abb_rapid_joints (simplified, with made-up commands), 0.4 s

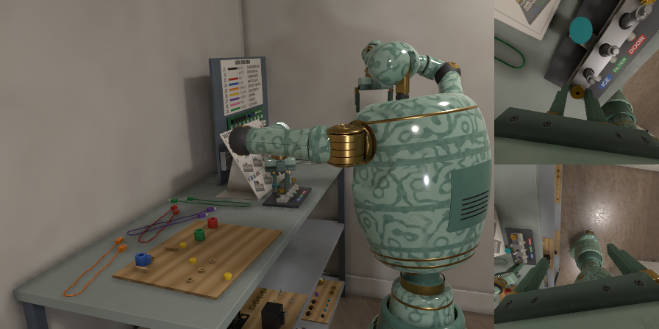R joints 139 50 -95 107 -108 135 -135, 408 -236 332, 0 0 -100, -57 -82 0, 110. L joints 101 33 -97 96 121 -100 61, 513 142 65, 1 -1 -100, -54 -84 1, 31. Torso joints 284. Base. Camera -746 1047 537, 83 -50 -23, -53 -85 -6
T_ROB_R: MoveAbsJ [139.1,50.0,-94.6,107.0,-108.0,135.3,-135.1], v10, fine, tool0;
T_ROB_R: g_MoveTo 110.0;
T_ROB_L: MoveAbsJ [100.9,32.9,-96.9,96.4,121.0,-99.9,61.2], v10, fine, tool0;
T_ROB_L: g_MoveTo 30.8;
Set_torso [284.1];
Set_base [0.0,0.0,0.0];

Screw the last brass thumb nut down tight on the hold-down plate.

T_ROB_R: MoveAbsJ [138.8,50.0,-94.6,107.0,-108.0,135.0,-134.9], v10, fine, tool0;
T_ROB_L: MoveAbsJ [102.5,32.5,-99.6,96.3,121.0,-97.4,87.8], v30, fine, tool0;
T_ROB_L: g_MoveTo 0.0;
Set_torso [285.7];
